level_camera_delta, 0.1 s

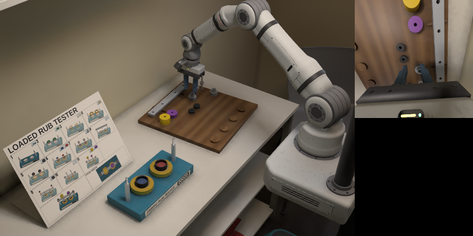R 66 1096 1746, 0 100 0, -81 0 59, 34. Base. Camera 1203, 0 58 81, 100 -1 0

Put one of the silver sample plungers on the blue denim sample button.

R510513539501500500500 B500500500
